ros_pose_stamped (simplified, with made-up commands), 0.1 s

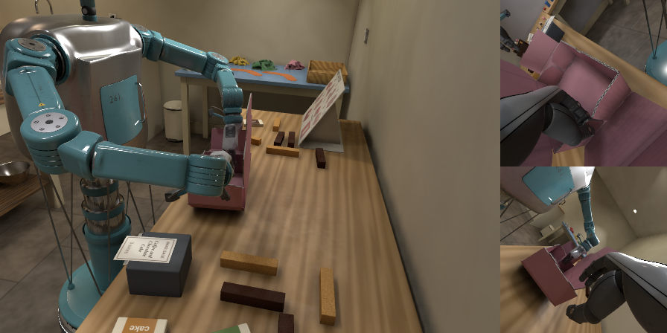R 539 -237 163, 14 49 -86, -25 86 45, 48, tips 15 16 124, 22 78 125, 4 79 125. L 464 114 43, 15 25 -96, -13 96 23, 0, tips 16 -38 124, 22 -51 125, 5 -50 125. Base. Camera 728 -913 576, -17 87 -46, 97 22 5
right_pose: {position: {x: 0.5388, y: -0.2374, z: 0.1628}, orientation: {x: -0.107, y: 0.959, z: 0.243, w: 0.102}}
right_gripper: {position: 0.0479}
right_thumb: {thumb_x: 0.0153, thumb_y: 0.0158, thumb_z: 0.1241}
right_index: {index_x: 0.0215, index_y: 0.0784, index_z: 0.1250}
right_middle: {middle_x: 0.0038, middle_y: 0.0789, middle_z: 0.1254}
left_pose: {position: {x: 0.4639, y: 0.1141, z: 0.0433}, orientation: {x: -0.055, y: 0.987, z: 0.122, w: 0.083}}
left_gripper: {position: 0.0000}
left_thumb: {thumb_x: 0.0160, thumb_y: -0.0377, thumb_z: 0.1237}
left_index: {index_x: 0.0218, index_y: -0.0507, index_z: 0.1247}
left_middle: {middle_x: 0.0054, middle_y: -0.0499, middle_z: 0.1253}
base: {forward: 0.0000, left: 0.0000, turn_left: 0.000}

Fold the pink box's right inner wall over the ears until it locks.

right_pose: {position: {x: 0.5427, y: -0.2512, z: 0.1205}, orientation: {x: -0.112, y: 0.949, z: 0.278, w: 0.096}}
right_gripper: {position: 0.0485}
right_thumb: {thumb_x: 0.0154, thumb_y: 0.0147, thumb_z: 0.1238}
right_index: {index_x: 0.0211, index_y: 0.0783, index_z: 0.1251}
right_middle: {middle_x: 0.0038, middle_y: 0.0791, middle_z: 0.1255}
left_pose: {position: {x: 0.4640, y: 0.1157, z: 0.0384}, orientation: {x: -0.054, y: 0.987, z: 0.125, w: 0.079}}
left_thumb: {thumb_x: 0.0192, thumb_y: -0.0652, thumb_z: 0.1109}
left_index: {index_x: 0.0197, index_y: -0.0370, index_z: 0.1180}
left_middle: {middle_x: 0.0047, middle_y: -0.0448, middle_z: 0.1228}
base: {forward: 0.0001, left: 0.0000, turn_left: 0.000}
